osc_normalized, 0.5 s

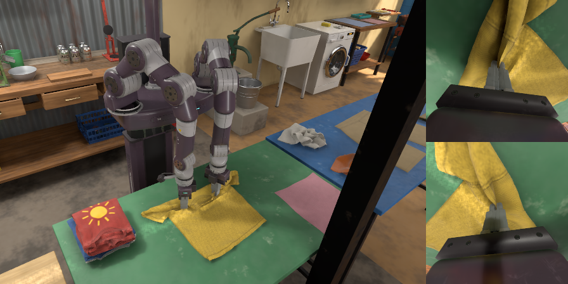R 318 -88 817, 0 0 -100, -88 47 0, 3. L 326 67 817, 1 -1 -100, 92 39 0, 4. Base. Camera 1072 -572 1709, -65 53 -55, 60 80 6

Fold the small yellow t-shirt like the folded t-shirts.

[-0.004, -0.001, 0.036, -0.001, 0.019, 0.026, 0.89, -0.005, 0.002, 0.033, 0.004, 0.007, -0.021, 0.89, 0.000, 0.000, 0.000]
